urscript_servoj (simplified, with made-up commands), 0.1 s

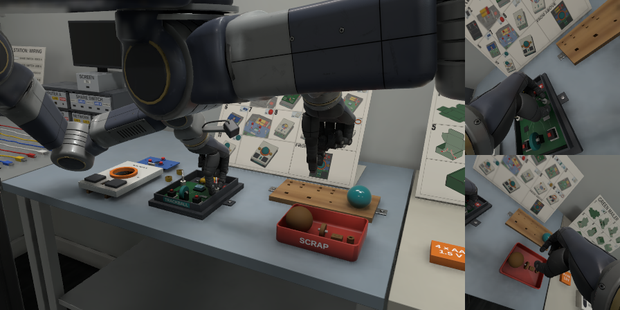R joints 97 100 -87 133 74 -57 45, 370 -294 153, 0 0 -100, 100 0 0, 12, tips 15 28 124, 15 66 126, 6 44 74, -10 40 66, -21 39 59. L joints 4 45 -72 101 9 -101 72, 425 -50 32, 0 0 -100, -100 0 0, 10, tips 15 -29 124, 15 -62 126, 7 -45 67, -10 -42 59, -22 -40 53. Torso joints 519. Base. Camera -270 -466 382, 83 45 -32, 48 -88 0
right: servoj([1.6865, 1.7367, -1.5243, 2.3254, 1.2830, -0.9923, 0.7897])
right: rq_move(222)
right: set_thumb([0.015, 0.028, 0.124])
right: set_index([0.015, 0.066, 0.126])
right: set_middle([0.006, 0.044, 0.074])
right: set_ring([-0.010, 0.040, 0.066])
right: set_little([-0.021, 0.039, 0.059])
left: servoj([0.0631, 0.7850, -1.2631, 1.7654, 0.1504, -1.7709, 1.2497])
left: rq_move(229)
left: set_thumb([0.015, -0.029, 0.124])
left: set_index([0.015, -0.062, 0.126])
left: set_middle([0.007, -0.045, 0.067])
left: set_ring([-0.010, -0.042, 0.059])
left: set_little([-0.022, -0.040, 0.053])
set_torso([0.519])
set_base([0.000, 0.000, 0.0000])

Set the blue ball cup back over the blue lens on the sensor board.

right: rq_move(223)
right: set_thumb([0.015, 0.027, 0.124])
right: set_middle([0.006, 0.043, 0.074])
left: rq_move(224)
left: set_thumb([0.015, -0.028, 0.124])
left: set_index([0.015, -0.065, 0.126])
left: set_middle([0.006, -0.044, 0.073])
left: set_ring([-0.010, -0.043, 0.063])
left: set_little([-0.021, -0.040, 0.057])
